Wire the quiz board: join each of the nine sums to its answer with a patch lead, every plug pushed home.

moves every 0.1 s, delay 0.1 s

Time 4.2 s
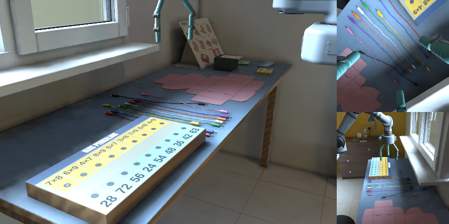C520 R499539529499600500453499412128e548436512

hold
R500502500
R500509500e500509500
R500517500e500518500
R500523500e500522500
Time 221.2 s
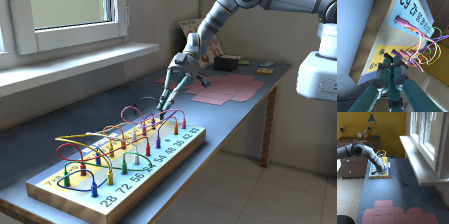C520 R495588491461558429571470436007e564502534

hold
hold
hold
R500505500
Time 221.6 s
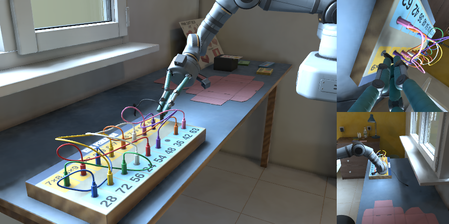C520 R495589491461559429571470436008e564502534

R500509500
R501512500501500499500
R501515500
R501516500
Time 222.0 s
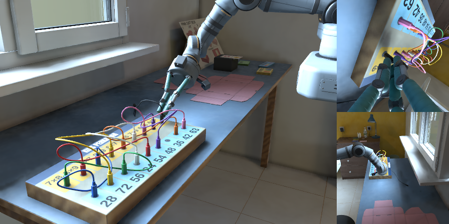C520 R495590491461558428571469436007e563504535

R501514500502499498500
hold
hold
R500507500503500499500
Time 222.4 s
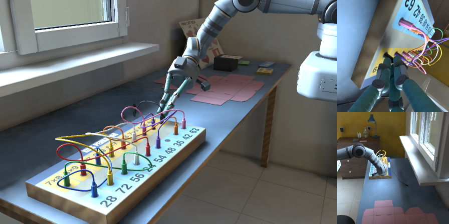C520 R495591491461557428571469437007e563505535

R500501500502500500517
R499500499
hold
hold
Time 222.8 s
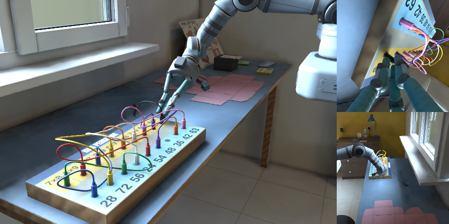C520 R495591491461558428571470437015e563504535

hold
hold
R501499502
R505493508
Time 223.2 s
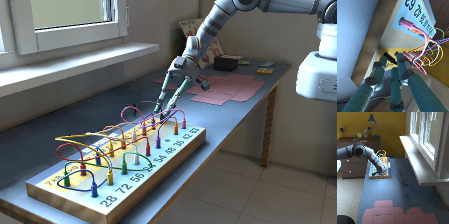C520 R495591491461558429571470437024e563504534

R509485515502501499500
R510470518508501495500
R509458517515499491500
R505455512522498488500
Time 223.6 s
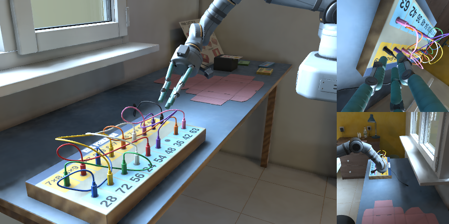C520 R499581497463565434569472433024e567495535

R500459511527497487500
R492468515531495488500
R484480523534493490500
R475499532536490493500
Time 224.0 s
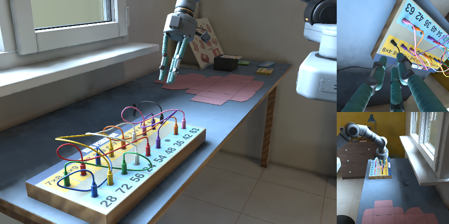C520 R498564503479591465570489430024e567471526

R470516538538487495500
R468528540539484495500e454524468
R467533538540484495500e455535465
R467535538541484496500e456543463
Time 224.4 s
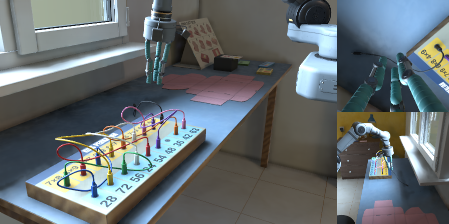C520 R486572519489598514584517448024e550473513

R468535537539484497500e461547466
R471535535531487498500e470551478
R476533533521491499500
R485526526511495500500
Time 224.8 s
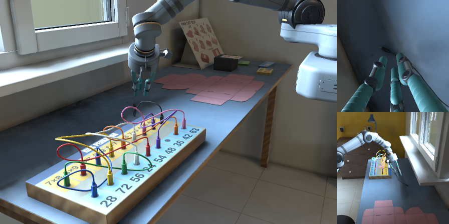C520 R473588534486581557593530479024e534493501

R491518516
R496509507
hold
hold
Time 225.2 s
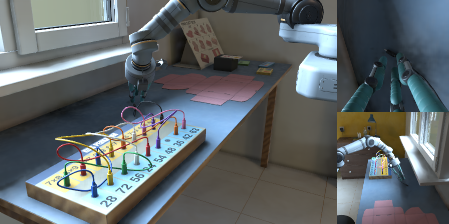C520 R470594540485578561593532483024e529503502

R500500500
R499502501
R498509506
R496516511
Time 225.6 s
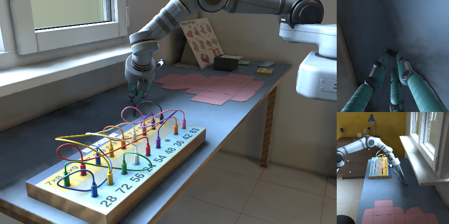C520 R469595541484578561593532483024e529503502

R495519513
R496517512500500499500
R497511509
R498506505
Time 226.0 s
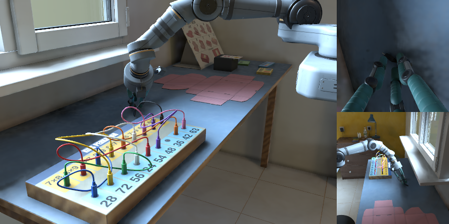C520 R468602546485578561594531483024e527510504

R500504503
R500503503500500501476
R500503502
hold
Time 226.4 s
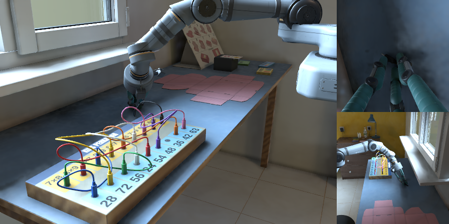C520 R467604547485578561593532483022e526511505

hold
hold
R500500500
hold
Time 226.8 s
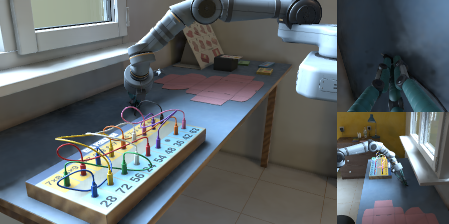C520 R467604547485578561593532483008e526512505

hold
hold
R501491497
R502480493
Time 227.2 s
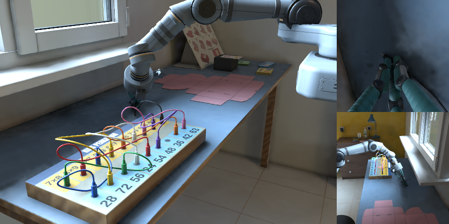C520 R467604547485578561593532483007e526512505

R506465484499504504500
R509455474497510509500
R513455465494517516500
R515462460492523521500
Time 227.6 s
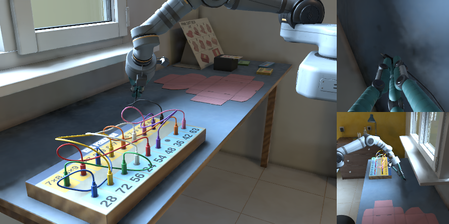C520 R470588539482578560587541473007e531500503

R515471460491527524500e527482485
R515477461491529526500
R514481461491529527500
R514484460490529527500
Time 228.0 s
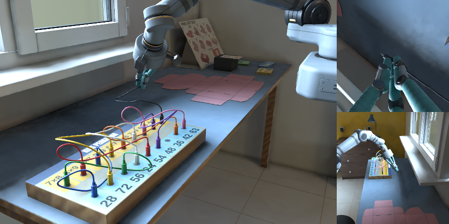C520 R477576521476578558550561438007e543490496

R514485461490528527500
R514486462491528527500
R513486461491528526500
R513485460490528527500
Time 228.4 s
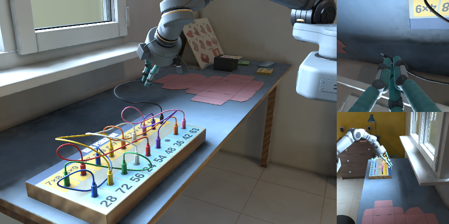C520 R483569504469576558493559419007e553488488

R514486460490528527500
R514486461491529527500
R513487461491529527500e507514473
R513489460491528527500e507514473
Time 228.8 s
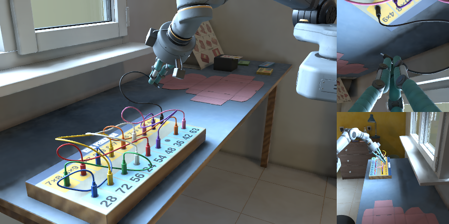C520 R489562487465571561440533427007e559489478

R515490459491528527500
R514492459491528527500
R511498460492527525500
R508505462492524523500
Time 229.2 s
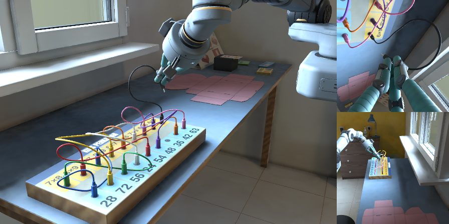C520 R496558469464566566409493458007e561495465

R506523468493521520500
R504540476495517516500
R504550485497510510500
R507550490498504505500
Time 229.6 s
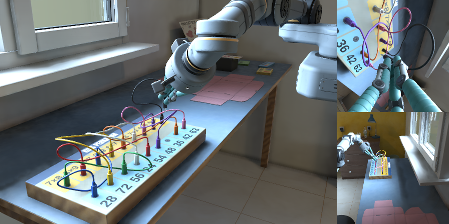C520 R498570457467563571407465488007e557508452

R508537495
R505522497
R503511498
hold
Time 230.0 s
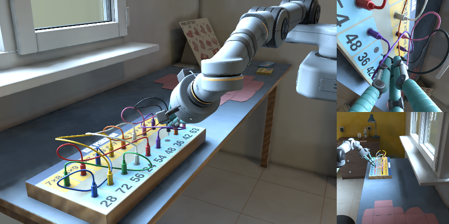C520 R501585455467562571408462490007e557520449

hold
hold
hold
R498502497499500502500
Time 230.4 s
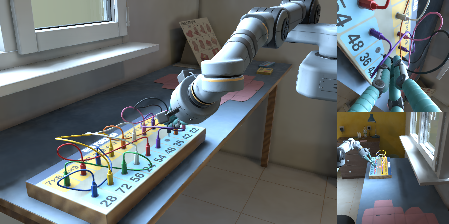C520 R501585454467563570408462490007e557521449

R497504494498500504500
R499505496499500503500
R500504501
R500503503
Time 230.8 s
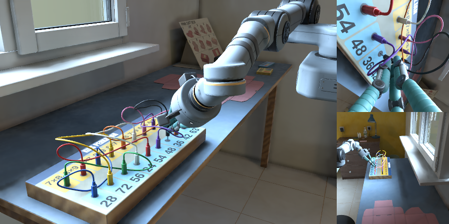C520 R501587453464563569409459490007e558522449

R500503503e501506503
R500504501
R500506501
R500506501
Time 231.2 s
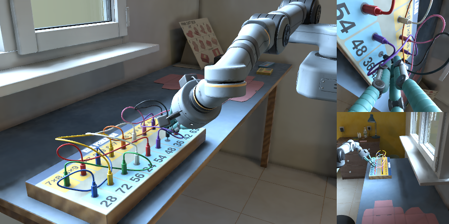C520 R501588453464563569409459490007e558524450

hold
hold
hold
R500504501
R500507501500501499500
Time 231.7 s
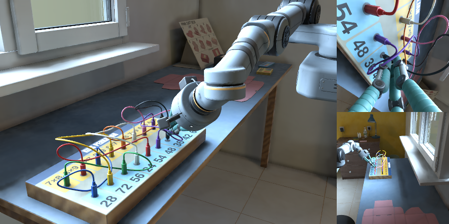C520 R501589453464563569409459490007e558525450

R500510501
R500512502
R500511502500500498500
R501509502
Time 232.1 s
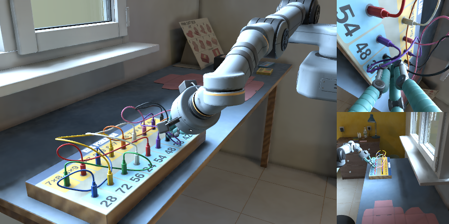C520 R501590453464562570409459491007e557526449

R501510502
hold
hold
R500505502498500499500
R500500501498500499517
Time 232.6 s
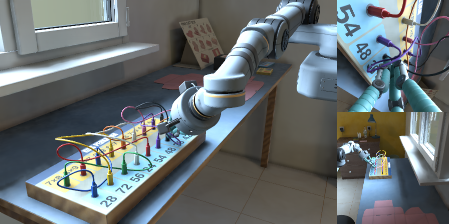C520 R501590453464561571410459490007e557527448

hold
R500499501499500500500
hold
hold
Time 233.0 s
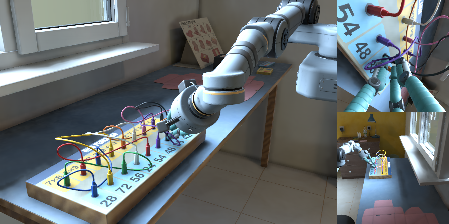C520 R501590454464562570409459491022e558526449

hold
R500499499500500500506
R503494493
R507484486499500500500
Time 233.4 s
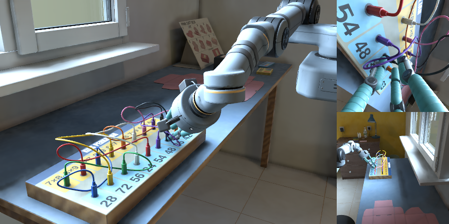C520 R501590453464563569409459491028e558526449

R510466480495500498500
R511448479490500495500
R508437487483501490500
R504433496477501487500
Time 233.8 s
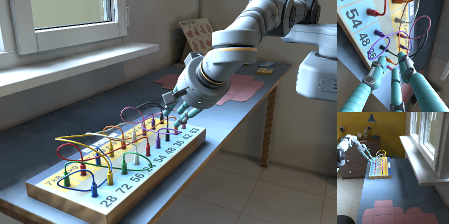C520 R505572445467572562407463494030e560514448

R500436501478500489500
R500445500483500492500
R501461498491500495500
R500476498
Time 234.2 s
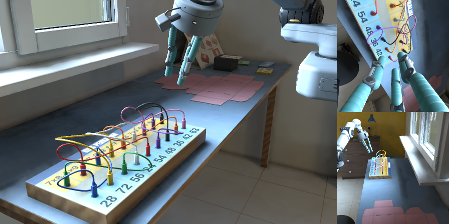C520 R506546444479590538403476504030e558489460

R500489500
Re499502498
R500500500500501500500
R500501500
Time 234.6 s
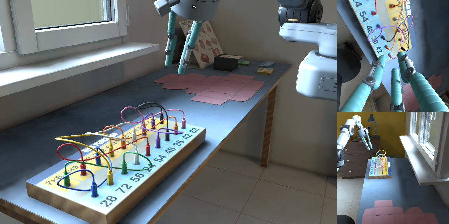C520 R506541444480591538403477504030e558485461

hold
hold
hold
hold
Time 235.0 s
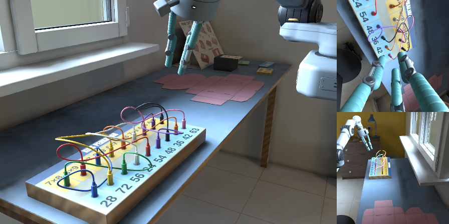C520 R506542444481591537403477504030e557486461

hold
hold
hold
hold
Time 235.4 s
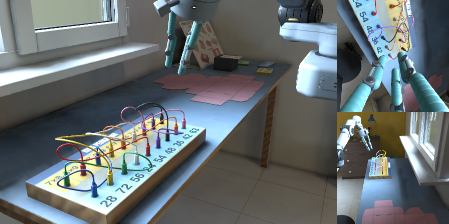C520 R506542444481591538403477504030e557486461

hold
hold
hold
hold
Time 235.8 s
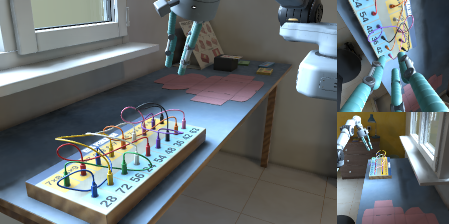C520 R506542444481591538403477504030e557486461

done
